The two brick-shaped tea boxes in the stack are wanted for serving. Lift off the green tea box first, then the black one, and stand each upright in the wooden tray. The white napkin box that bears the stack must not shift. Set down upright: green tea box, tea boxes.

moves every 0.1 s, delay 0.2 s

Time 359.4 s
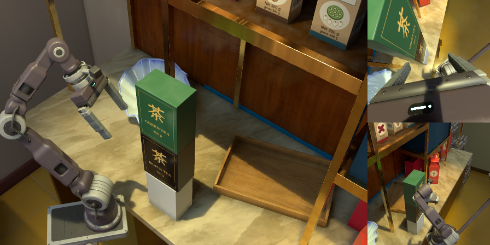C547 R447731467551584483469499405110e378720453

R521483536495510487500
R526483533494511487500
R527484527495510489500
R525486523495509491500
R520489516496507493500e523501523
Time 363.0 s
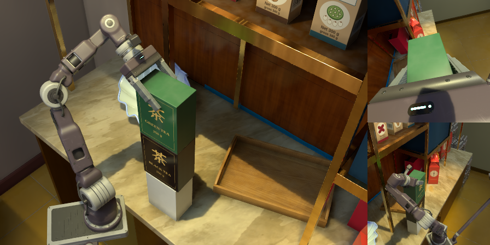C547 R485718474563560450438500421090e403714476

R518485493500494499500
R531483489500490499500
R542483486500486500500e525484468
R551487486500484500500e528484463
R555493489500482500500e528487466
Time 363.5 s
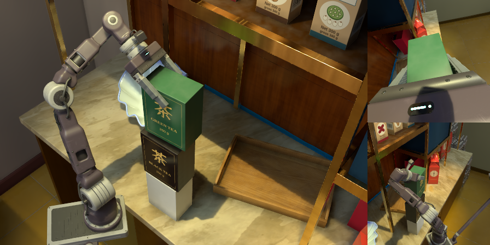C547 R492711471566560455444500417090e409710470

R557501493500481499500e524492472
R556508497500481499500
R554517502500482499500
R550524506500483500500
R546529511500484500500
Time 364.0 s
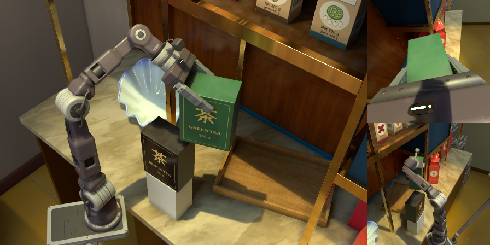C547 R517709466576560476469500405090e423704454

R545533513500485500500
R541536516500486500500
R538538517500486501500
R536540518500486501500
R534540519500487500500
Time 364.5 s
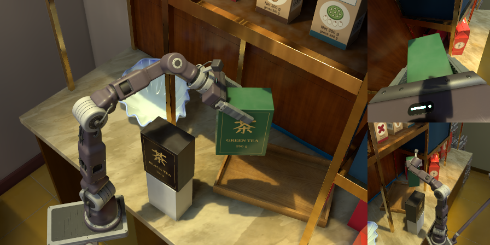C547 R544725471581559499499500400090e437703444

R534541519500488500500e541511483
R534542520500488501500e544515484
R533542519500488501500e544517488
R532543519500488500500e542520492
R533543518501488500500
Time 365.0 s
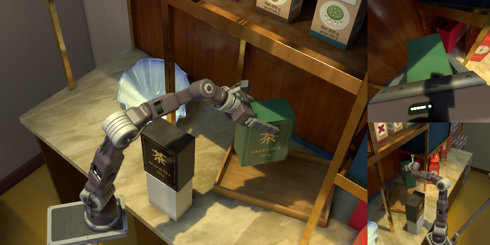C547 R563746481579560517521499402090e457708435

R533543517501488501500
R533543515500489501500
R532542514500489500500
R532544512500489500500
R531545510500490500500e540543494
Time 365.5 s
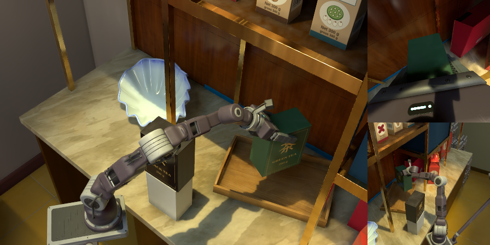C547 R580768490573560533541500409090e479721432

R528547508500491500500e537545495
R524546506500492500500e531544496
R517541504500494500500
R511536503500496500500
R505528501
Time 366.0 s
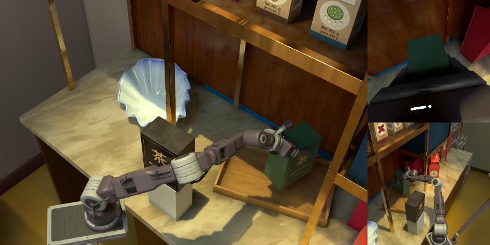C547 R595792495566560545556500417090e499743430

R502521500500499500500
R500511500
hold
hold
hold
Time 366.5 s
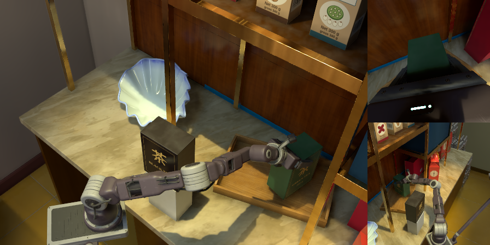C547 R599806496564560548560500420090e503751431

hold
R500499499
R500501499
R500504500
R500505500
R499505500
R499505500
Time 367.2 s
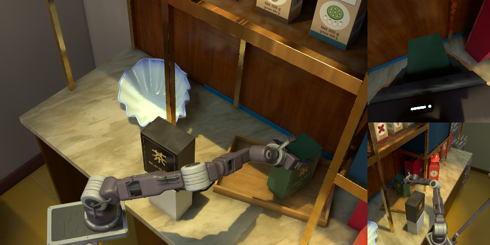C547 R599807496564560548560500420090e504751431

R500505500
R500505500
R500505499
R499505500e501502500
R499506499
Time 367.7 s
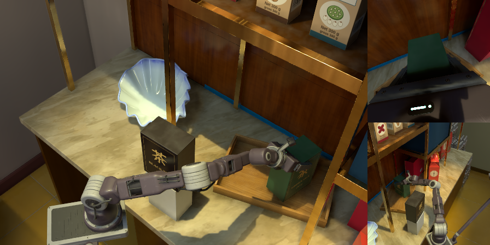C547 R599810496564560548560500420090e504751432

R500506500
R500505500
R500505500
R500499500
R500499499
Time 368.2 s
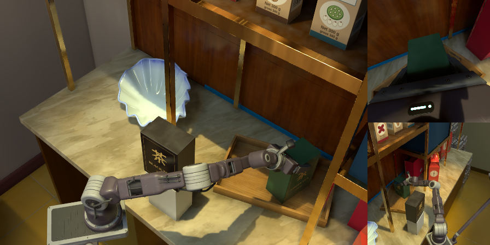C547 R599813496564560548560500420090e504753432

hold
hold
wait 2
R500499500500500500520
R500500500
hold
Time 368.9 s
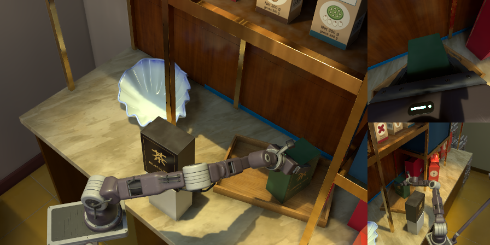C547 R599813496564560548560500420090e504752432

hold
hold
hold
hold
hold
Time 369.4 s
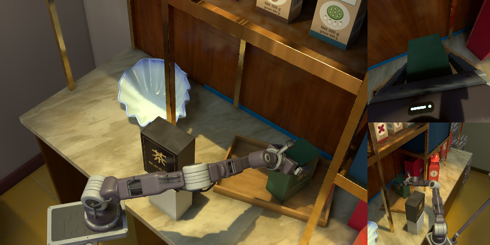C547 R599813496564560548560500420110e504752432

R495492496
R489483492500501500500
R481472487499503501500
R474466484498505503500
R468462482497507505500
R463461482496510507500
R459463484495513509500
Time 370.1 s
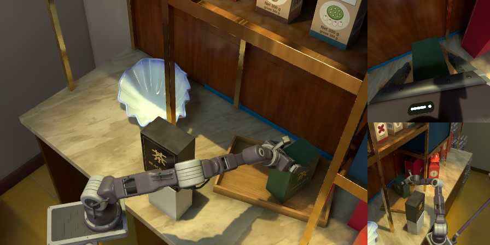C547 R593805492565561545557500418110e498742429

R458465487495515510500
R456466490495516511500
R454467492496516511500
R452467495497516510500e466475513
R452468497498517509500e467479513
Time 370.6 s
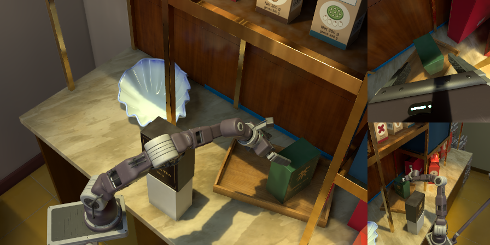C547 R572784483564573525536500407110e479721431

R451469498498517508500
R451470500499516507500
R450471501499515507500
R449473502500515506500
R447475502500515506500
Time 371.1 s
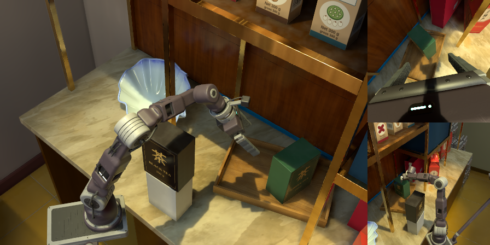C547 R548767481558582505508500400110e460709438

R446477501500516505500
R445480501501516505500
R443483501501516505500
R442487501501516505500
R441491500501517505500
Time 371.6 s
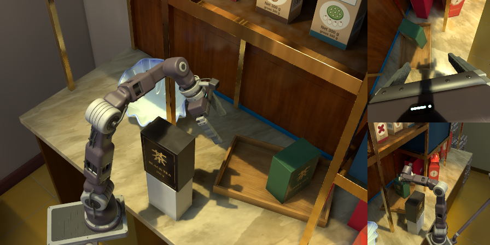C547 R525756481551585492484500401110e442704445

R442496499502517505500
R443499498502517506500e468501508
R448502498502516506500
R457503498502513505500
R467503499501510504500
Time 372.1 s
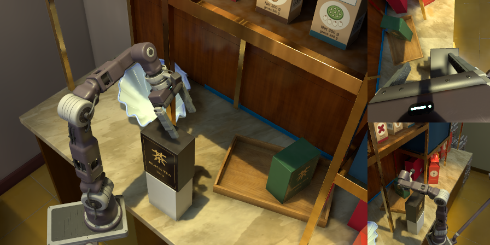C547 R493750481540589480454501411110e424703450

R477503500501507503500
R487502500501504502500
hold
hold
R499500500
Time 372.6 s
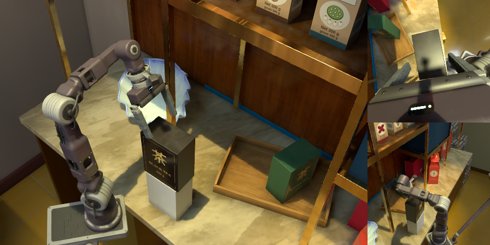C547 R478751480533591476440500420110e414705452

R500501500
R502506499
R504512497499501500500
R506521495499501499500
R508529493499501498500
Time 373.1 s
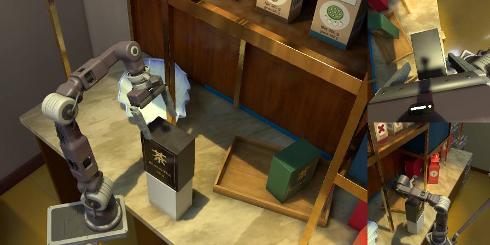C547 R478753480532592476440500420110e414705452

R510532492499500498500
R510531493499500498500
R508526494499500499500
R506521495499501499500
R504515497
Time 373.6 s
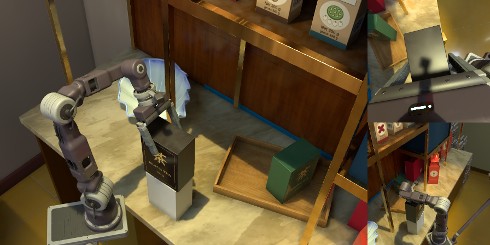C547 R482766476534590473439500421110e413705452

R503510498500500499500
hold
hold
hold
R500500500500500500476
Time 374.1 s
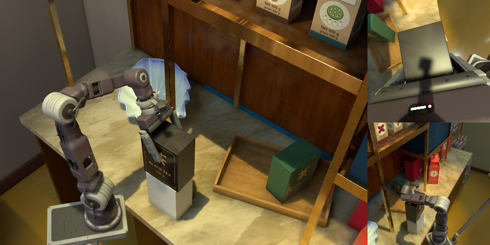C547 R484774475535589472438500421110e414705453

hold
hold
hold
hold
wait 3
R500500500500500500494
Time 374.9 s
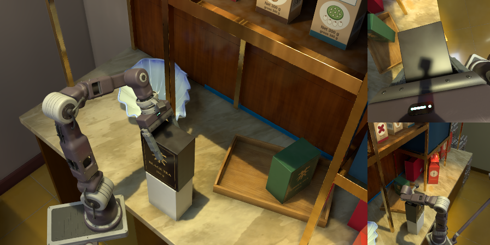C547 R484774475535589472438500421090e414705453

hold
hold
R500495500
R501490501
R507487504500497500500
R516486508500494500500
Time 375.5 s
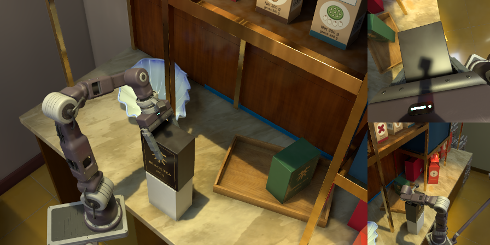C547 R484773475535590472438500422090e414705453

R529485514500490500500
R541485521500486499500
R549490525500482499500
R551497526501480499500
R552505526501480500500
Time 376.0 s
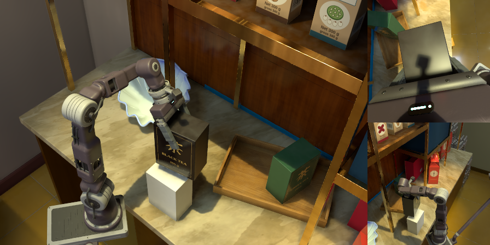C547 R498766481539589478452499413090e428703449

R551512526501480500500
R548520524501480500500
R546525522501479499500e547519496
R544530521500480499500
R543532521500480500500
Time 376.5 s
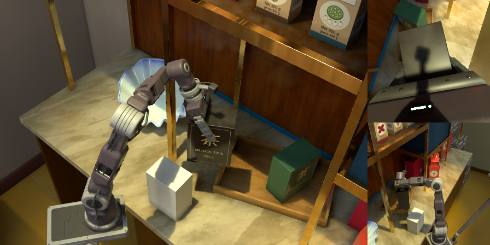C547 R523772494544590493485500401090e458709445

R543533521500480500500
R543532520501480500500
R543531521501479500500
R543530521500479500500e540538503
R542529521500480499500e538541507
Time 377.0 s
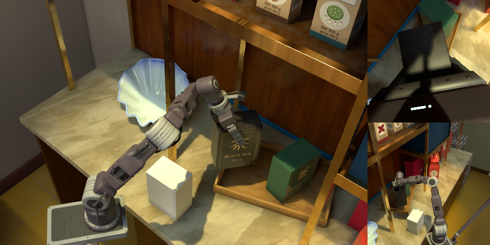C547 R546788504543590508519500402090e481721445

R540529520501482499500
R533529517501485499500
R524527513500489499500
R514521508500493499500
R506516504
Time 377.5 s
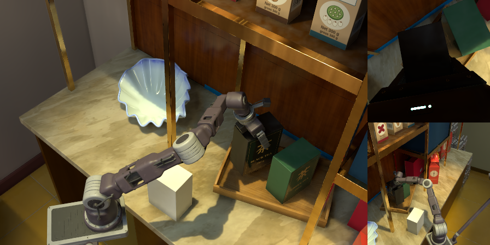C547 R565804514539590521548500412090e499741449

R501509502
hold
hold
hold
hold
R500506500
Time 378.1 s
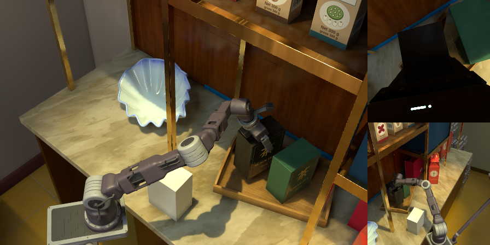C547 R568810515538589523552500415090e502747451

R500514500
R500518500
R500517499e505510497
R499514499
R499509500
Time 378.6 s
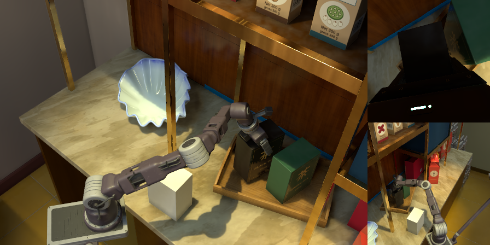C547 R568816515539589523552500415090e503748450

R500505500
R500501500
hold
hold
R500501500500500500520
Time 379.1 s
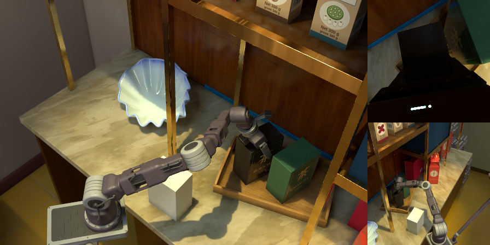C547 R568819515538589523552500415090e504751450

hold
hold
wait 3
R500498500
R499493500
R497487499
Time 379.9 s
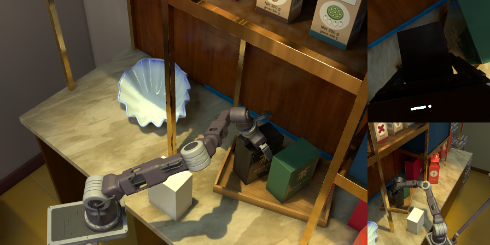C547 R568819515538589523552500415110e504751450

R494477497
R492468495
R491460494
R491458494
R491460494e490484496
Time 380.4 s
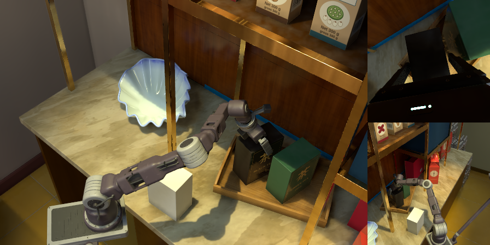C547 R565808514539589523552500415110e501746448

R492467495
R494476497
R496484498
R499492499
hold
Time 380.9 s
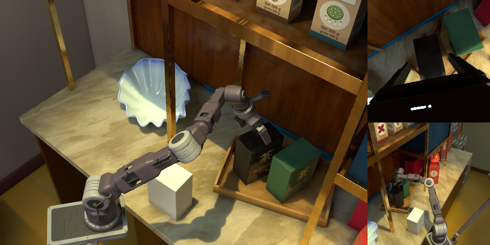C547 R561792511538589523552500415110e496737447

hold
hold
hold
hold
hold
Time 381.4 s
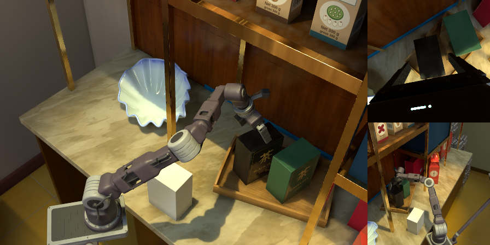C547 R561790511538589523552500415110e495736447

hold
hold
hold
hold
hold
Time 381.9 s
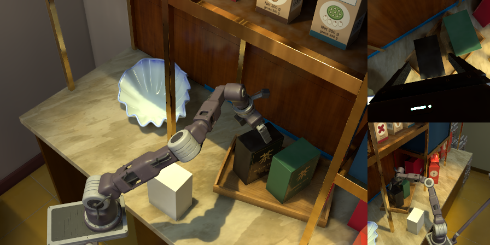C547 R561790511538589523552500414110e495736447

done
